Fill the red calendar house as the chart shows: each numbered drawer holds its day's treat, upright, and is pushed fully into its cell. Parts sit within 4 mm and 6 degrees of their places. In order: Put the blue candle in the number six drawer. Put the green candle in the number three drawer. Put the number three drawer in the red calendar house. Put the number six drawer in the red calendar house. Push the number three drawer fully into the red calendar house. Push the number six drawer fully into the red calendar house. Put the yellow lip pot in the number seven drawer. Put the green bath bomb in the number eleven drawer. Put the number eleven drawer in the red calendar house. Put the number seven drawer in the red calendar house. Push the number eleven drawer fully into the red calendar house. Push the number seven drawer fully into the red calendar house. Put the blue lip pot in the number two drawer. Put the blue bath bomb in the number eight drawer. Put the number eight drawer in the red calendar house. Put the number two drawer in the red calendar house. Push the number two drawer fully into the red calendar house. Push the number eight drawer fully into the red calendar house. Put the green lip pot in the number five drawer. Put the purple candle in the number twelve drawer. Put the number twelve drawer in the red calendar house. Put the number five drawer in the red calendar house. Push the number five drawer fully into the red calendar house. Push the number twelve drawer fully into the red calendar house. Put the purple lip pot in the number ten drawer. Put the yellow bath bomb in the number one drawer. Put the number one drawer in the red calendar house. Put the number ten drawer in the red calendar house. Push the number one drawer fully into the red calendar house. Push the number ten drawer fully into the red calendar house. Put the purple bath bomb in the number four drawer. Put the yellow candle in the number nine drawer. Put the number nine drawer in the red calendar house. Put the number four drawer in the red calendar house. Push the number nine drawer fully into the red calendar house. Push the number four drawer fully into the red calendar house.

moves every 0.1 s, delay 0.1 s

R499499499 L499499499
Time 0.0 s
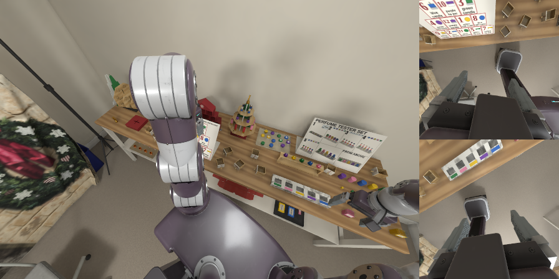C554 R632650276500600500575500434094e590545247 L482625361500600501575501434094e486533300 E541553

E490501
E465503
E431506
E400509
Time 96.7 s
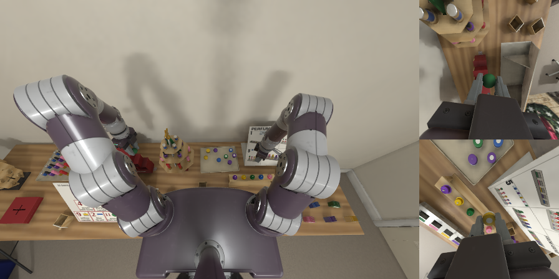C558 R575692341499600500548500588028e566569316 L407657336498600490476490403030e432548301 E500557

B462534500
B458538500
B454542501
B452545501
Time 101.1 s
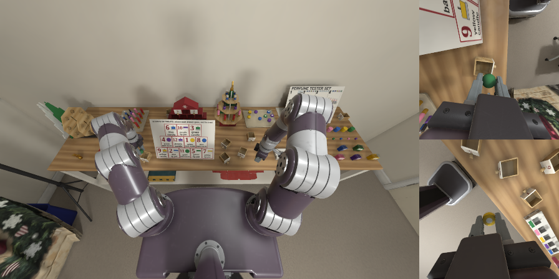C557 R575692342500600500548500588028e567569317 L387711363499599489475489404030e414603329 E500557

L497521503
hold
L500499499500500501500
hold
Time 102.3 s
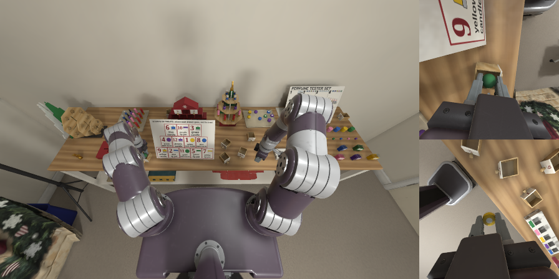C557 R575692342500600500548500588028e567569317 L387726363497599490476490403030e414616330 E500557

L501502499
L501503501
L501503502
L501503503
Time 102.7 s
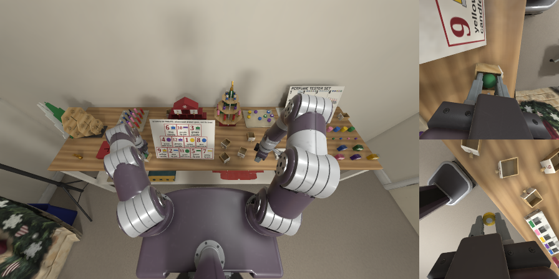C557 R575692342500600500548500588028e567570317 L387727364497599489476489403030e414618330 E500557

hold
L502505499502500499500
L501507499
L501509499503500499500
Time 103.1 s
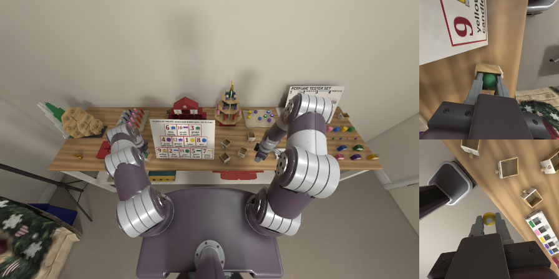C557 R575692342500600500548500588028e567570318 L387727365497599490476490403030e414619331 E500557

L501511499503500499500
hold
hold
hold
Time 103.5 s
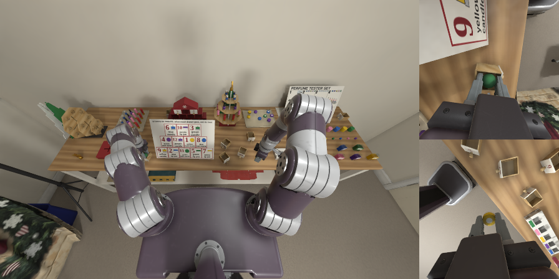C557 R575692343500600500548500588028e566570318 L386727365497600491476491403030e413619331 E500557

L501500498501500499500
L501490498500500500500
L499486497499499500500
L499488495
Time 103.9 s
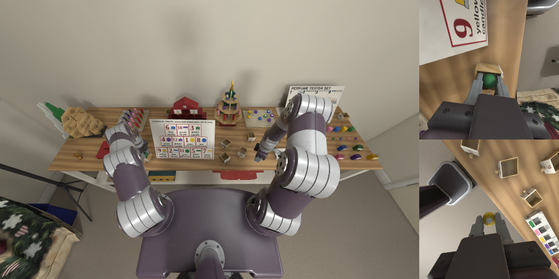C557 R575692342500600500548500588028e567570317 L387725364497600491476491403030e414616330 E500557

hold
hold
hold
hold
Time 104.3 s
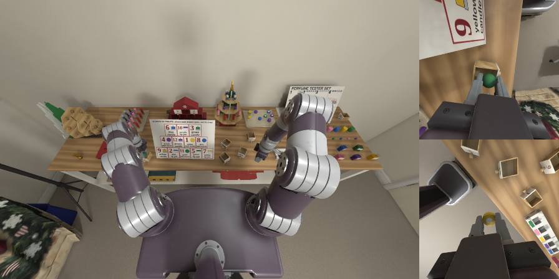C557 R575692342500600500548500588028e567569317 L387723363498600490477490403030e414613330 E500557

hold
hold
hold
hold
L501500502499501500500
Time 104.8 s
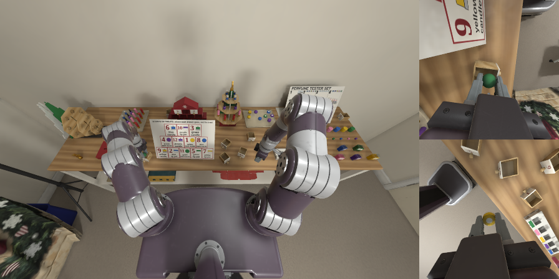C557 R575692342500600500548500588028e567569317 L387723363497600490477490403030e414613330 E500557

L501503504
L500506503
L500507500
L501504499
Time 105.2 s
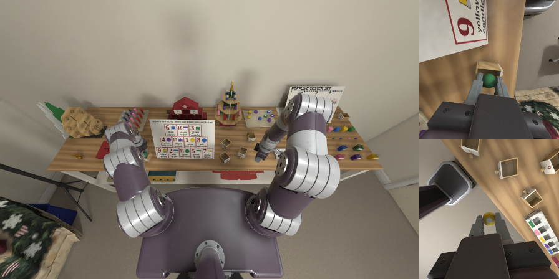C557 R575692342500600500548500588028e567569317 L387725364498599489476489404030e414617330 E500557

hold
L501499501
L501499502
L501499502
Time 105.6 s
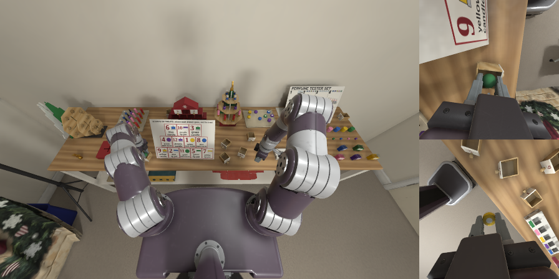C557 R575692342500600500548500588028e567569317 L387726365497599489476489404030e415618330 E500557

L501500500
L501501499501500500500
L501503499502500500500
L500504499503500499500
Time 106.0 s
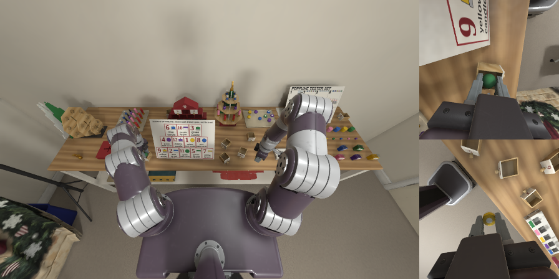C557 R575692342500600500548500588028e567569317 L387726365498599490476490403030e415619330 E500557

L500504499
L500502499502500500500
hold
L501498499
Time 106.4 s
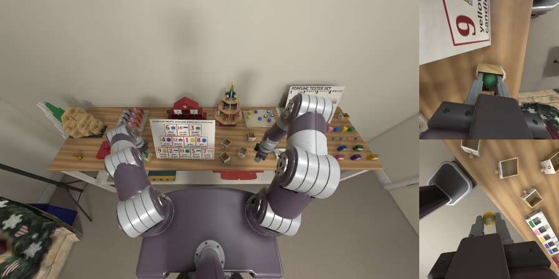C557 R575692342500600500548500588028e567569317 L387728365498600493476493403030e414620330 E500557

hold
L501500499
L500503497503500499500
L500506496507499498500
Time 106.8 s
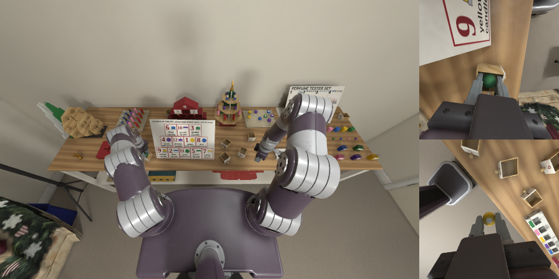C557 R575692342500600500548500588028e567569317 L387728365498600493476493403030e414619330 E500557

L500505497506499498500
hold
L501499499
L501499499500500500515
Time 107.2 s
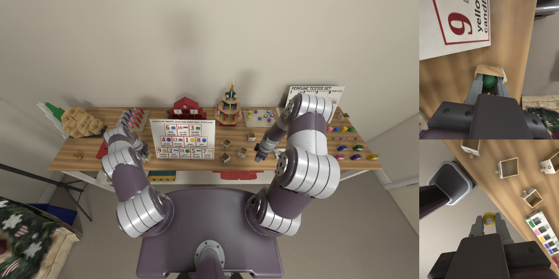C557 R575692342500600500548500588028e567569317 L387730365500600500476500403030e413619328 E500557

L501499499500500500511
L501500499
L501499499
hold
hold
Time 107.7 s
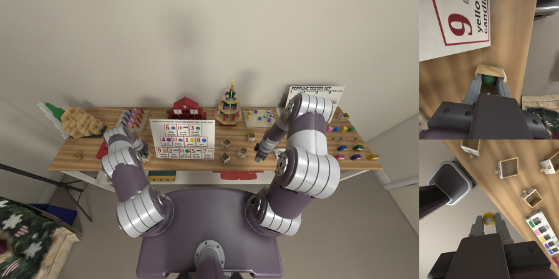C557 R575692342500600500548500588028e567569317 L387730365500600499476500403034e413619328 E500557

L500499499500500500494
L500498499
L501497499
L501496499
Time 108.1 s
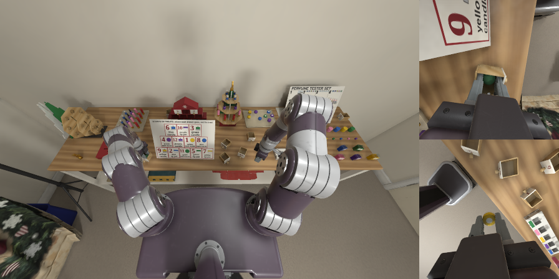C557 R575692342500600500548500588028e567569317 L387730365500600499476499403028e413619328 E500557

L501495499
L500493499
L500491500
L500483500500499500500
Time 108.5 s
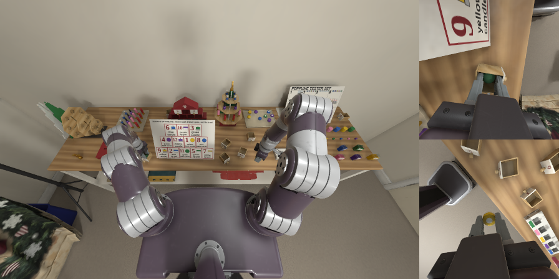C557 R575692342500600500548500588028e567569317 L387728365500600499476500403028e413617328 E500557

L501475499500495499500
L501473499500485497500
L502477498500475496540
L501483496500470495540
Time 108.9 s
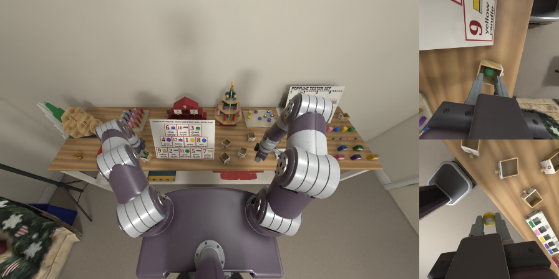C557 R575692342500600500548500588028e567569317 L387720365502600500486500401028e412609328 E500557

L500489493501469495539
L499495491502470495500
L498497489502470495500
L498498489502470495500
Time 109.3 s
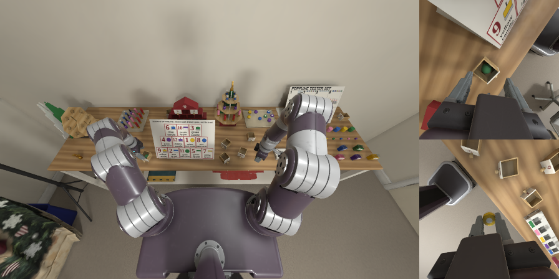C557 R575692342500600500548500588028e567569317 L387715362509599505535502406072e409604325 E500557

L498499489503469496500
L498499489503469496500
L498500489503470496500
L498503491503470496500
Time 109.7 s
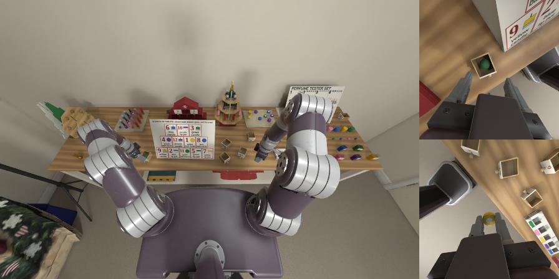C557 R575692342500600500548500588028e567569317 L386715358511598514572502431072e406601321 E500557

L498508492503470496500
L498515495503471497500
L499519497503475498500
L500513498502485499500
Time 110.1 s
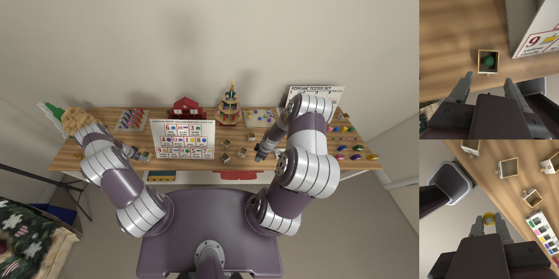C557 R575692342500600500548500588028e567569317 L385720356508597522595499468072e404602319 E500557

L500504499
hold
hold
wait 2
L501508502501500500500
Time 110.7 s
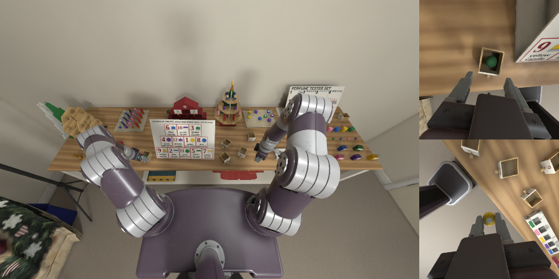C557 R575692342500600500548500588028e567569317 L385723355507597524597499476072e404605318 E500557

L502518505501500501500
L502523506
L502520505
L501511503501500500500
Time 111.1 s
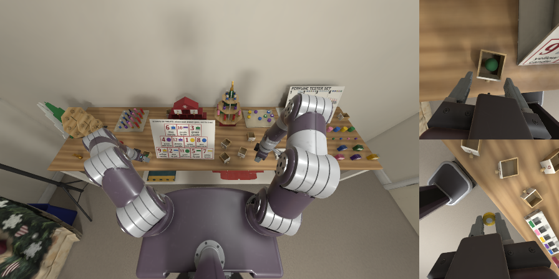C557 R575692342500600500548500588028e567569317 L385729357506597525597500476072e404612319 E500557

L501503500
hold
L500499499500500500460
L500499500500500500460
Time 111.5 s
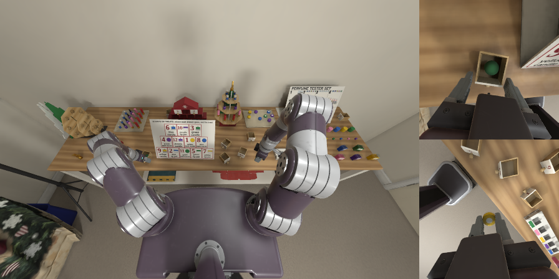C557 R575692342500600500548500588028e567569317 L386732358506596525597500476072e405615319 E500557

L501499499500500500460
L501499499500500500490
L500499499500500500490
L500499499500500500490
hold
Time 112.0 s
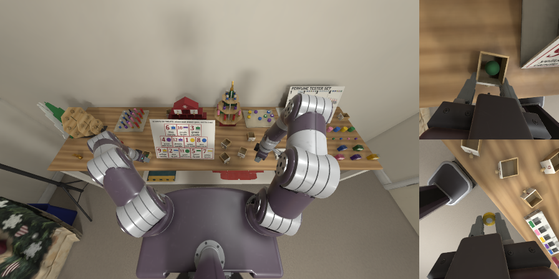C557 R575692342500600500548500588028e567569317 L385732358507597525597500476052e404615319 E500557

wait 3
R499485507 L501487499
R497470515 L501475499500500501500
R495458522 L501466499
R494453525 L502464499
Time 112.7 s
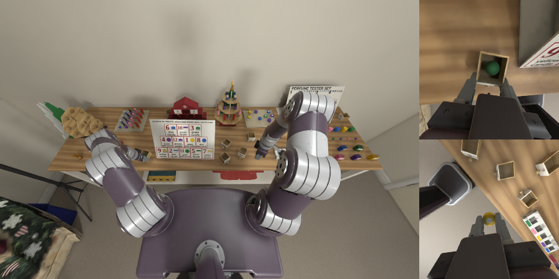C557 R575686345500600500548500588028e566566315 L385728358506597525597501476052e405611319 E500557

R495450527 L502461499
R495452526 L501461499
R495457524 L501460499
R496464520 L501459499
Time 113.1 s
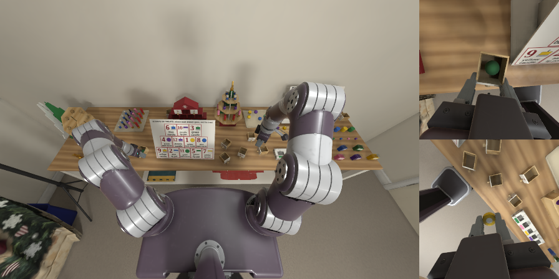C557 R572667356500600500548500588028e561556311 L385713358505597526597501476052e406596318 E500557

R498478511e498497499 L502459499e504464496
R500492503e499499500 L502460498e502480498
L502460499
L501460499
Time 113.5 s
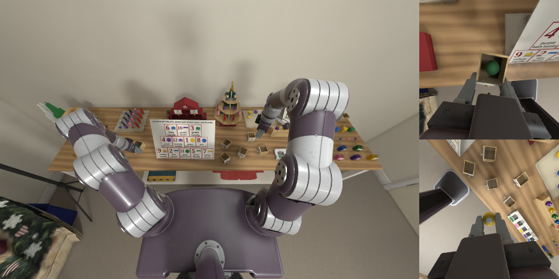C557 R571658362500600500548500588028e560554310 L386698358505597526597501476052e409582315 E500557

L501459499
L501460498
L501459499
L501460499
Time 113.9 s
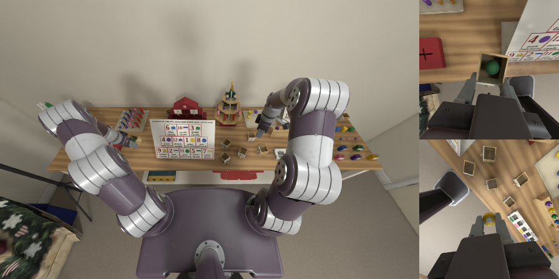C557 R571657362500600500548500588028e560554310 L386680358505597526597501476052e412570311 E500557

L501460499
L501460499
L501461499
L501466499
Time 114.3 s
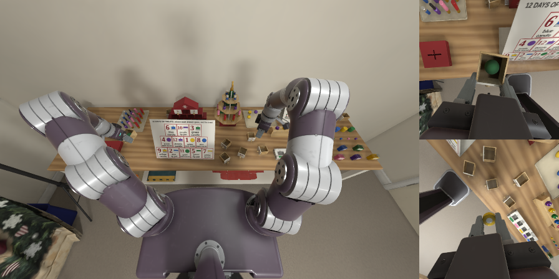C557 R571657362500600500548500588028e560554310 L386666358505597526597501476052e417560306 E500557

L501479499
L501492499
Re500501501 Le498497502
hold
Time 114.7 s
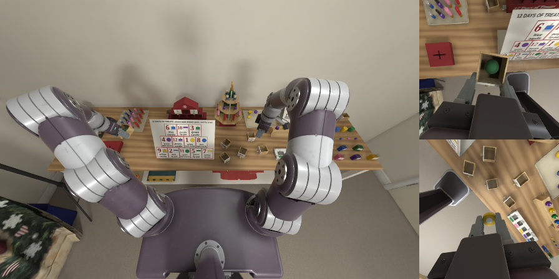C557 R571657362500600500548500588028e560554310 L386655358506597525597501476052e419555304 E500557

hold
hold
hold
hold
